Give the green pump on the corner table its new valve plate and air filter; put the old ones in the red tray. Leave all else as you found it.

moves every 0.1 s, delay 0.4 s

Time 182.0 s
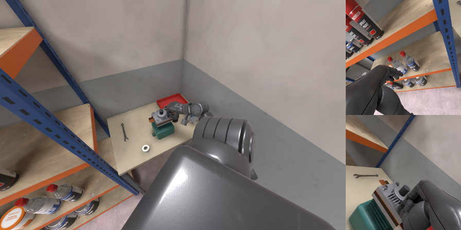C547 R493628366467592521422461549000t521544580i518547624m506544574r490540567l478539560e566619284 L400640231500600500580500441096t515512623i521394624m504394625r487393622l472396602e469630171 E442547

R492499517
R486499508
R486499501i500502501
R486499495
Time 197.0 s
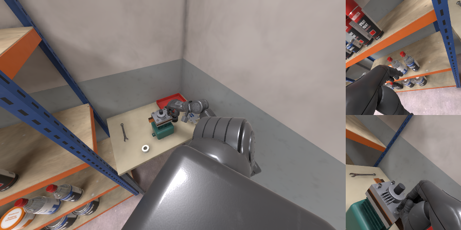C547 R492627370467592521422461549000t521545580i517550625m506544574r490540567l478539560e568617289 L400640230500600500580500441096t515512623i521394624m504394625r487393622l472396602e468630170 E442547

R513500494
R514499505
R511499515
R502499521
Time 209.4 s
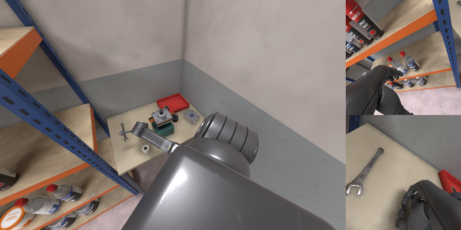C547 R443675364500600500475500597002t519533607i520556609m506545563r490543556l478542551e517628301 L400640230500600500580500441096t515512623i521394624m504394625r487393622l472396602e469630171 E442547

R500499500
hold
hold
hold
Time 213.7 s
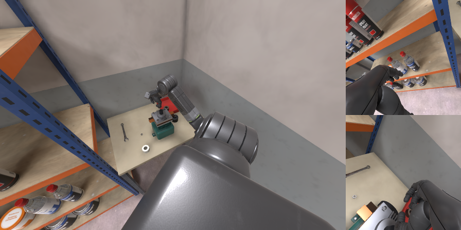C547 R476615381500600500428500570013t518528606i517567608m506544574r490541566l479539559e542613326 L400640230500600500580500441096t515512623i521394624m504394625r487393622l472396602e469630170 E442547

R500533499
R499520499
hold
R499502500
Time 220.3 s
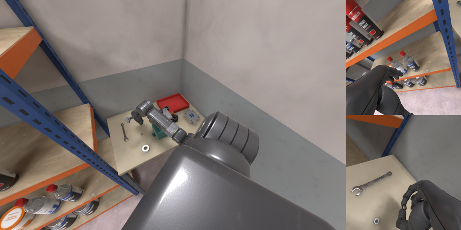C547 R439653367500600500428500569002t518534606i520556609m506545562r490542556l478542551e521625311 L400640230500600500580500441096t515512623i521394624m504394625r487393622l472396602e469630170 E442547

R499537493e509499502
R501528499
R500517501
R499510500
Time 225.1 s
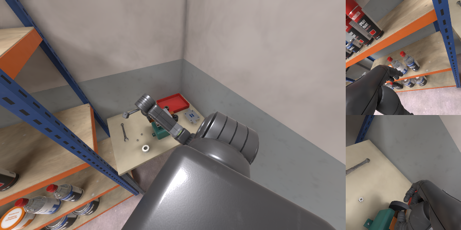C547 R463629371517598509453500588013t518528606i517567608m506543574r490540566l478539560e525622316 L400640230500600500580500441096t515512623i521394624m504394625r487393622l472396602e469630170 E442547

hold
hold
hold
hold
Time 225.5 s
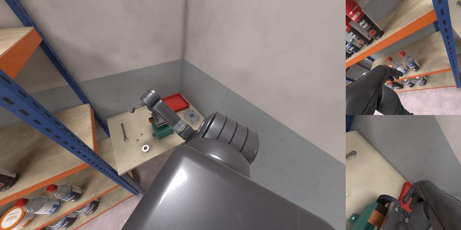C547 R468628375520598509456500590013t518528606i517567608m506543574r490540566l478539560e528621317 L400640230500600500580500441096t515512623i521394624m504394625r487393622l472396602e469630170 E442547

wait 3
R499504499501501499500i500499499
R499509499
R499511499i500499500
R499509500
hold
hold
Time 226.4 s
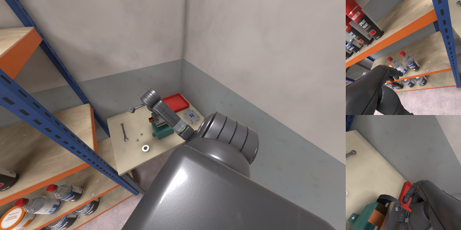C547 R468629375521597510456500590012t518528606i517566607m506543574r490540566l478539560e528622316 L400640230500600500580500441096t515512623i521394624m504394625r487393622l472396602e469630170 E442547

hold
Rt500505500i501495500
hold
Ri501495500
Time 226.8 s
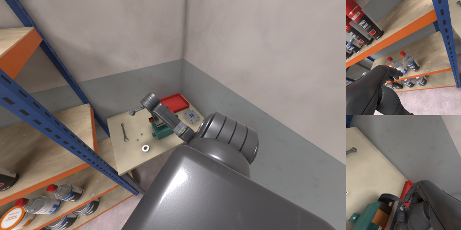C547 R468632375521597510456500590012t518528606i517566608m506543574r490540566l478539560e529622315 L400640230500600500580500441096t515512623i521394624m504394625r487393622l472396602e469630170 E442547

Rt500498500i500495500
Rt500497500i500495500
R499500500i500495500
Ri501495500
Rt500501499i500499499
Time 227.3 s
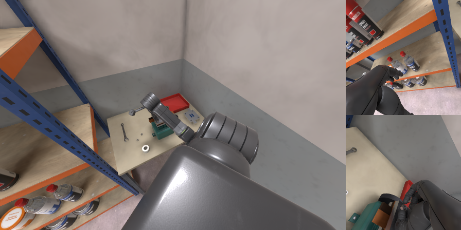C547 R468632375521597510456500590006t518531607i518561608m506543574r490540566l478539560e529622315 L400640230500600500580500441096t515512623i521394624m504394625r487393622l472396602e469630170 E442547

Rt500504499i500498498m500500499r500500499l501500499
Rt501506498i501496497m500500497r500500497l501500497
Ri501495497
Rt500504498m500500497r500500497
R499499500500499500500t500505498i501493497m500500497r500500497l501500497
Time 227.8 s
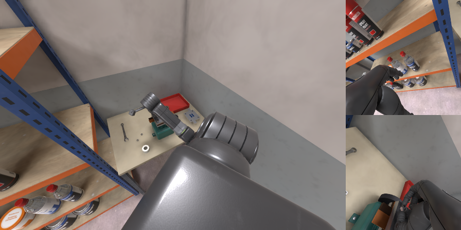C547 R468632375521597510456500590005t518530606i519556608m507543574r490540566l479539559e529622315 L400640230500600500580500441096t515512623i521394624m504394625r487393622l472396602e469630170 E442547

R498498500500497500500m500500497
R499497500500496500500m500500497r500500497
R499497500500495500500m500500497r500500497l500500498
R499497500500495500500t500505497i502492496m500500497l500500498
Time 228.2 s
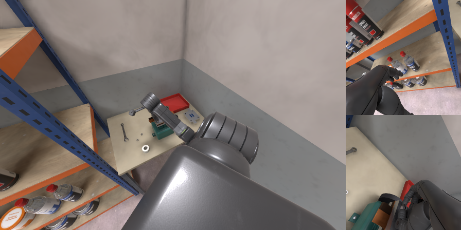C547 R468632375521597510456500590002t518533606i519556607m507543570r490540563l479539557e529622315 L400640230500600500580500441096t515512623i521394624m504394625r487393622l472396602e469630170 E442547

R499497500500496500500m500500497r500501497l500501498
R499495500
R498494500
R498490500m500501499r500501499l500501499
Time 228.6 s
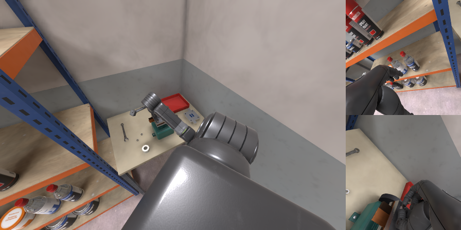C547 R468632375520597511450500587002t518533607i519556608m507543566r490540559l479539553e530622316 L400640230500600500580500441096t515512623i521394624m504394625r487393622l472396602e469630170 E442547

R498486500
R499486500
R499493499t500507497i500492496m500501499r499501499l500501499
R499498499i500496499
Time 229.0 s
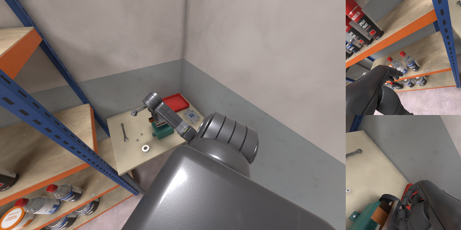C547 R468631375520597511449501586002t518533607i520556610m507544564r490541557l479540552e530622316 L400640230500600500580500441096t515512623i521394624m504394625r487393622l472396602e469630170 E442547

Rt499500502i499502503m500499511r500498510l500498509
Rt500503502l501497509
Rt500504501
Rt500505500
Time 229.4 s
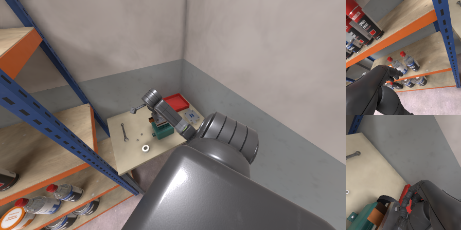C547 R468627375520597512449500586000t518537605i520549605m507545563r490542556l478542551e529621318 L400640230500600500580500441096t515512623i521394624m504394625r487393622l472396602e469630170 E442547

R499494500t500502499i500498499
R499488500t501502498i501497498m500500498r500501498l500501498
R499483500t501502498m500500497r500500497l500500497
R499485499m500500497r500500497
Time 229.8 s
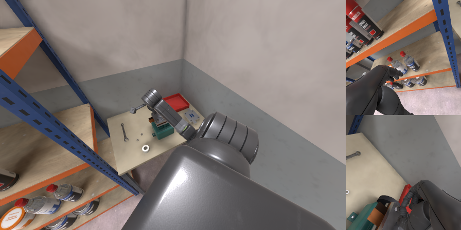C547 R468627375520597512449500586000t517539607i519552608m507543574r490540566l479539559e529621318 L400640230500600500580500441096t515512623i521394624m504394625r487393622l472396602e469630170 E442547

R499489499t500502499m500500497r500500497l500500498
Rm500500497l500501498
Rr500501498
hold
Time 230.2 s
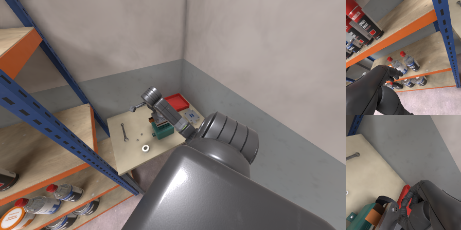C547 R468623375520597512449500586000t518540606i520551608m507543572r490540564l479539557e528620320 L400640230500600500580500441096t515512623i521394624m504394625r487393622l472396602e469630170 E442547

hold
Rt501502499i500499500
Rt515508501i498513508m499499509r500500502
Rt534521497i497544514m498510538r499499524l501498509
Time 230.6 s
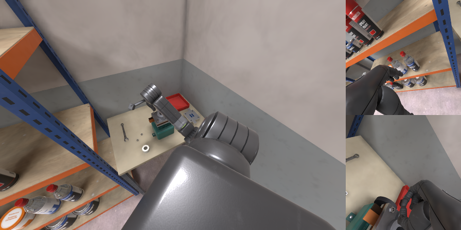C547 R468621375520597512449500586000t517540606i520551608m507543568r490541561l478540555e527619321 L400640230500600500580500441096t515512623i521394624m504394625r487393622l472396602e469630170 E442547

Rt542536487i500576499m497554556r496529555l497507535
Rt532545475i506573484m498600531r491582548l487543548
Rt509546468i508545480m500599496r493603512l477579524
Rt496532476i507516489m501560476r496576483l483575496
Rt493516486i504506495m501511492r501523488l493534489
Rt496499502i498489510m500487509r501499500l501508494
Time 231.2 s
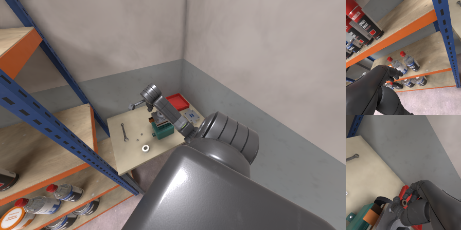C547 R468621375520597511449500586021t562572597i519623613m504592627r487567616l476546591e527619321 L400640230500600500580500441096t515512623i521394624m504394625r487393622l472396602e469630170 E442547

Rt495483511i491458525m499445520r501471515l502488507
Rt487468515i491426525m500409493r504424506l509455510
Rt475458508i496425512m502414461r506409468l516427486
Rt470459497i500452501m503451454r506434452l515439464
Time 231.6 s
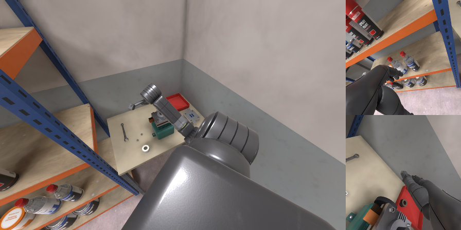C547 R468621375520597511449500586024t560603573i525638603m505644611r483637605l459615593e527619321 L400640230500600500580500441096t515512623i521394624m504394625r487393622l472396602e469630170 E442547

Rt477472495i500479497r503477457l513470459
Rt486484495i499495499m500497492l505495477
Rt495494498i500497499m500499494r500500493
R500499500501501500500i500497499m500500495l500500497
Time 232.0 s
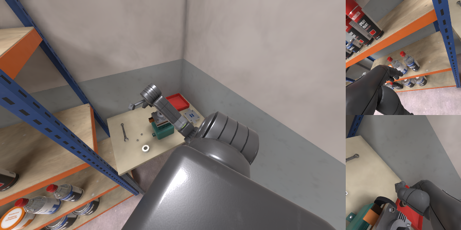C547 R468621375520597511449500586000t541568587i517563628m505549595r489548597l468552594e527619321 L400640230500600500580500441096t515512623i521394624m504394625r487393622l472396602e469630170 E442547

R501500499502504501500t498498499i501496499
R502502498505508503500
R503503496507513504500
R505504496509517505500
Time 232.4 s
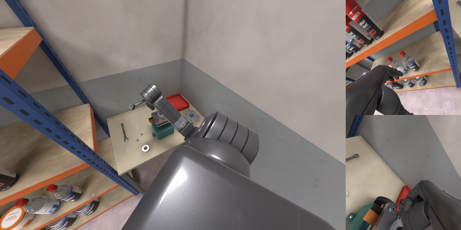C547 R468621375520597512449500586000t523545582i517551625m506543575r490540567l478538561e527619321 L400640230500600500580500441096t515512623i521394624m504394625r487393622l472396602e469630170 E442547

R505503496510518505500i500499500
R505504496510518505500
R504503496509517505500
R503505497508515504500
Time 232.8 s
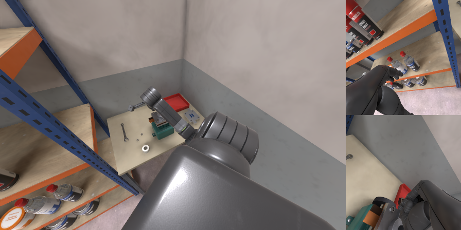C547 R469622375517597516460492592000t521544581i517549625m506544574r490540566l478539560e528622316 L400640230500600500580500441096t515512623i521394624m504394625r487393622l472396602e469630170 E442547

R502508498506510503500
R502511498503506501500
R501508499501502500500
hold
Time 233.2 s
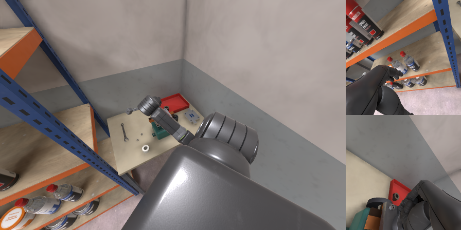C547 R471624374515596525486477596000t521544581i517548625m506544574r490540566l478539560e527625309 L400640230500600500580500441096t515512623i521394624m504394625r487393622l472396602e469630170 E442547

R499499500
hold
hold
hold
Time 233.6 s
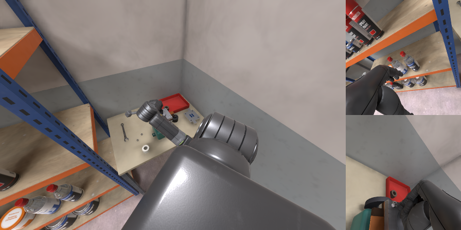C547 R472627373515595527491474596000t521544581i517548625m506544574r490540566l478539560e528626307 L400640230500600500580500441096t515512623i521394624m504394625r487393622l472396602e469630170 E442547

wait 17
R499501500
R498502501
R494502503
R490501505
R488500506
R486500505
R485500501
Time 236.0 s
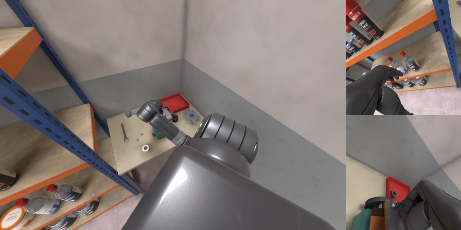C547 R471627374515595527491474596000t521544581i517548625m506544574r490540566l478539560e528626307 L400640230500600500580500441096t515512623i521394624m504394625r487393622l472396602e469630170 E442547

R486499495
R491499490
R496499487i500497499e500501497
R500499484i500497499
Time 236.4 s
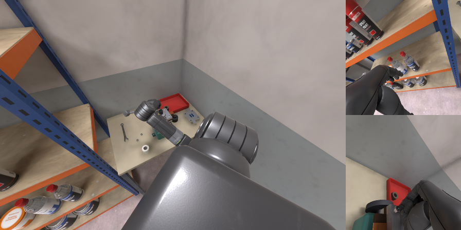C547 R467628376515595527491474596000t521544581i517550625m506544574r490540566l478539560e524626308 L400640230500600500580500441096t515512623i521394624m504394625r487393622l472396602e469630170 E442547

R504499484
R512500491
R519500500i500501500
R517499510
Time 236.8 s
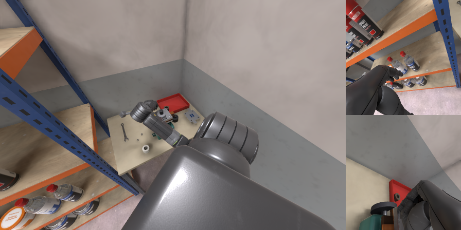C547 R465628372515595527491474596000t521544581i517548625m506544574r490540566l478539560e523626307 L400640230500600500580500441096t515512623i521394624m504394625r487393622l472396602e469630170 E442547

R510499515
R499500515i500499500
R492500511
R488499508i500499500
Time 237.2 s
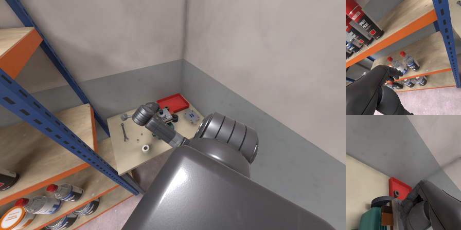C547 R470628370515595527491474596000t521544581i517547624m506544574r490540566l478539560e528627305 L400640231500600500580500441096t515512623i521394624m504394625r487393622l472396602e469630171 E442547

R486499505i500501500
R485499500i500499500
R486499494
R491500489
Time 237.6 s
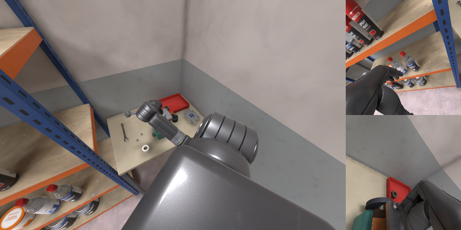C547 R470628375515595527491474596000t521544581i517548625m506544574r490540566l478539560e526626308 L400640230500600500580500441096t515512623i521394624m504394625r487393622l472396602e469630170 E442547

R495500486i501497499
R500500484
R503499484i500497499
R512499491i499500500e513501496
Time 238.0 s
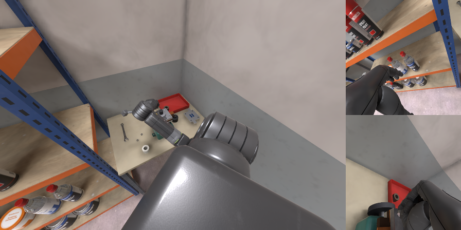C547 R466628375515595527491474596000t521544581i517550625m506544574r490540566l478539560e522626308 L400640230500600500580500441096t515512623i521394624m504394625r487393622l472396602e469630170 E442547

R519499499i500501500e519500500
R518499510e517498504
R510499516
R499500516
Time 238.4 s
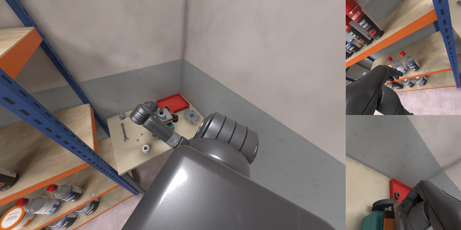C547 R466628369515595527491474596000t521544581i517547624m506544574r490540566l478539560e524627305 L400640230500600500580500441096t515512623i521394624m504394625r487393622l472396602e469630170 E442547

R492500511i499502501
R488499507
R486499505
R485500500i500499500
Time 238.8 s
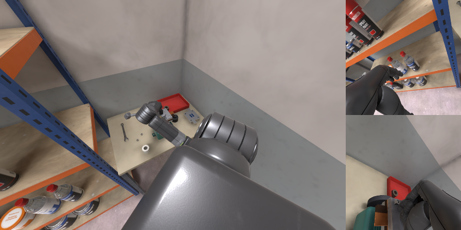C547 R471628374515595527491474596000t521544581i518545624m506544574r490540566l478539560e528626307 L400640230500600500580500441096t515512623i521394624m504394625r487393622l472396602e469630170 E442547

R486500495
R491499489
R496499487i500497499
R500499484i500498499
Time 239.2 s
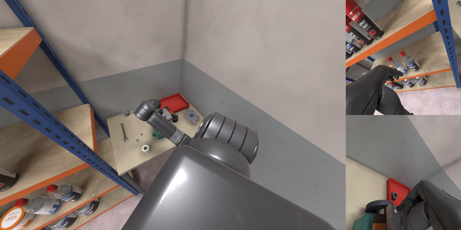C547 R467628376515595527491474596000t521544581i517550625m506544574r490540566l478539560e524625309 L400640230500600500580500441096t515512623i521394624m504394625r487393622l472396602e469630170 E442547

R504499484
R512499490i500501500
R519500500
R517500510i500502501
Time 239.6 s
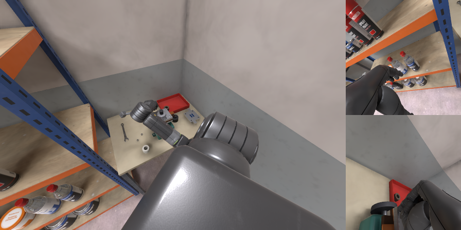C547 R465628372515595527491474596000t521544581i517547624m506544574r490540566l478539560e523626307 L400640230500600500580500441096t515512623i521394624m504394625r487393622l472396602e469630170 E442547

R510499516e509497509
R500499515e500496511
R492499512i499502501
R487499508
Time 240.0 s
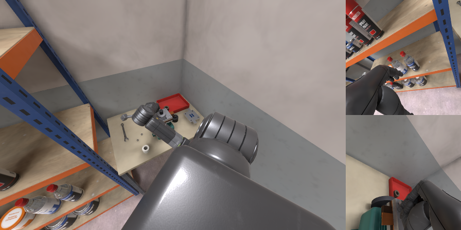C547 R471628370515595527491474596000t521544581i518545624m506544574r490540566l478539560e528627305 L400640231500600500580500441096t515512623i521394624m504394625r487393622l472396602e469630171 E442547

R486500505
R485500499
R486500494
R491499489
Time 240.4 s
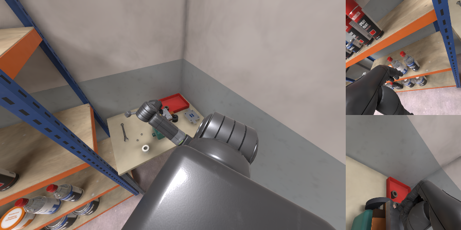C547 R470627375515595527491474596000t521544581i517549625m506544574r490540566l478539560e526626308 L400640230500600500580500441096t515512623i521394624m504394625r487393622l472396602e469630170 E442547

R496499486i500498499
R500499484
R503500484
R512499491
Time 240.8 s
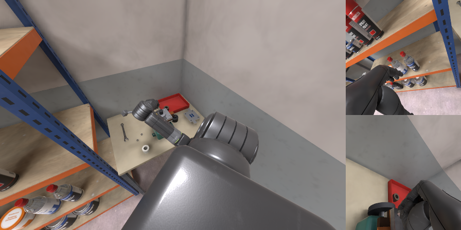C547 R465628375515595527491474596000t521544581i517549625m506544574r490540566l478539560e523626308 L400640230500600500580500441096t515512623i521394624m504394625r487393622l472396602e469630170 E442547

R519500499i500502501
R518499510
R510500515
R503500512
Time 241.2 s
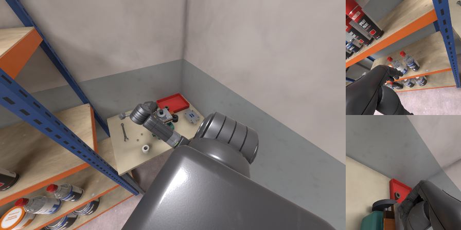C547 R466628369515595527491474596000t521544581i518545624m506544574r490540566l478539560e525627305 L400640230500600500580500441096t515512623i521394624m504394625r487393622l472396602e469630171 E442547

hold
R499499501
hold
hold
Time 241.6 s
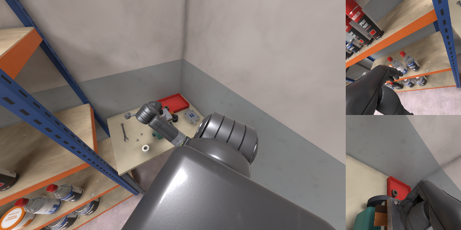C547 R471628373515595527491474596000t521544581i518547624m506544574r490540566l478539560e528626306 L400640230500600500580500441096t515512623i521394624m504394625r487393622l472396602e469630170 E442547

R499492500
R499485500e496497509
R499478500e493496512
R499476499e492495512
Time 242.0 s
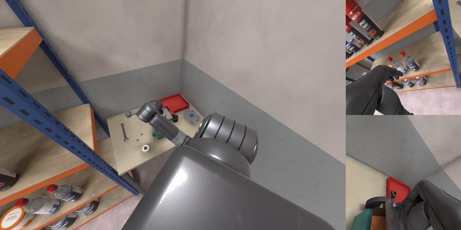C547 R472628373515595527491474596000t521544581i518547624m506544574r490540566l478539560e528626307 L400640230500600500580500441096t515512623i521394624m504394625r487393622l472396602e469630170 E442547

R499479499
R499484500
R499492500
hold
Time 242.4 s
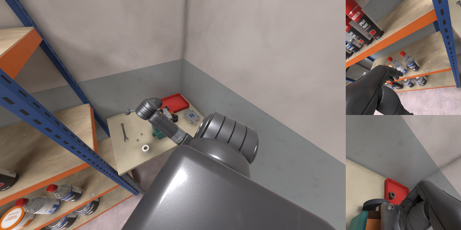C547 R472621373515595527491474596000t521544581i518547624m506544574r490540566l478539560e526625310 L400640230500600500580500441096t515512623i521394624m504394625r487393622l472396602e469630170 E442547

R500499500
hold
hold
hold
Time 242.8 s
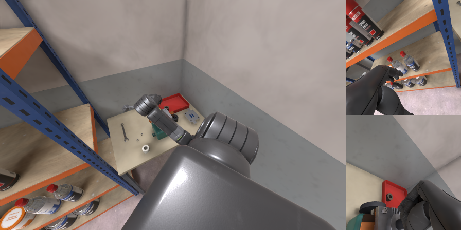C547 R472617373515595527491474596000t521544581i518547624m506544574r490540566l478539560e524624312 L400640230500600500580500441096t515512623i521394624m504394625r487393622l472396602e469630170 E442547

Ri499501500
Rt500500507i498509502
Rt498492529i497522504
Rt495468543i496544503
Rt494450534i498551498l501500500
Rt497455516i500538496
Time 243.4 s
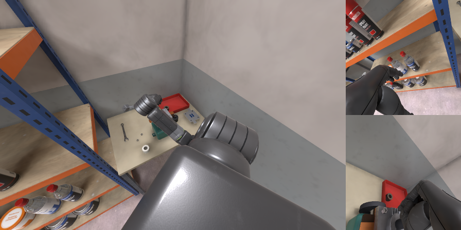C547 R472617373515595527491474596000t521544584i517549625m506544574r490540566l478539560e524624312 L400640230500600500580500441096t515512623i521394624m504394625r487393622l472396602e469630170 E442547

Rt499471501
Rt500488498i501510497
hold
Rt500498499
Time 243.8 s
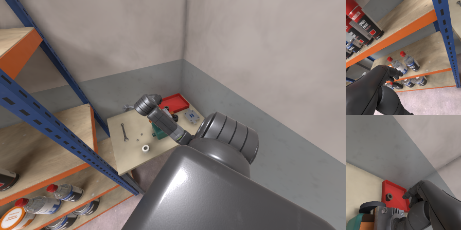C547 R472617373515595527491474596055t515500625i514596627m506544574r490540566l478539560e524624312 L400640230500600500580500441096t515512623i521394624m504394625r487393622l472396602e469630170 E442547

hold
Rt500504501i500499500
R498501500498498500500t500511502i500493501
R497503501496495499500t500515501i500489500
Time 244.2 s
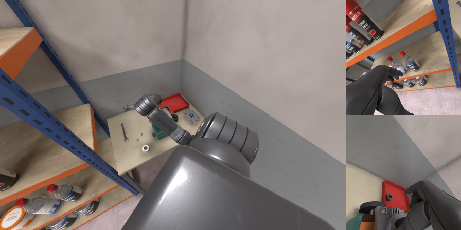C547 R472617373515595527491474596070t515488623i515602625m506544574r490540566l478539560e524624312 L400640230500600500580500441096t515512623i521394624m504394625r487393622l472396602e469630170 E442547

R496506502494491497500t500514496
R495508503492487495500t500511492
R494510504490485495500t500511485i500494491
R494510504490484495500t500509486i500489483
R494509503490485495500t501511490i501489484
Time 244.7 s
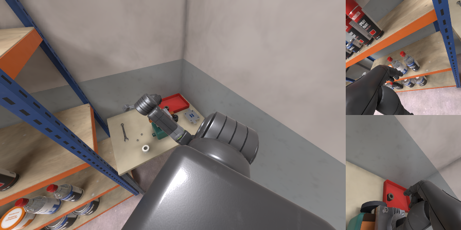C547 R471618374515596525487477597052t515501625i515591627m506544574r490540566l478539560e525624313 L400640230500600500580500441096t515512623i521394624m504394625r487393622l472396602e469630170 E442547

R495508503490486495500t501512495i501491490
R496510502493490497500i501490497
R497515501t501503499i501493499
R498513500499498500500i500495500
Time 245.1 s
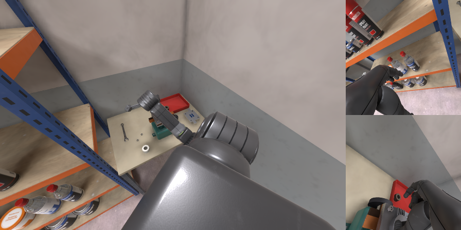C547 R469622375518597516467491594032t516515609i515580614m506544574r490540566l478539560e526622316 L400640230500600500580500441096t515512623i521394624m504394625r487393622l472396602e469630170 E442547

R498507499i500496500
R499500500500500500500
Rt500503500i500498500
R499499500t499500500
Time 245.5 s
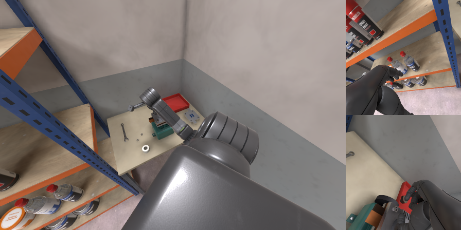C547 R468627375520597510456500590018t517524606i517570608m506544574r490540566l478539560e527622316 L400640230500600500580500441096t515512623i521394624m504394625r487393622l472396602e469630170 E442547

Rt500503500i501496499m500500499r500500499l501501499
Ri500499500m500500501r500501500l501501500
Ri500498499m501500500r500501500
Ri499502500m500500501r500500501
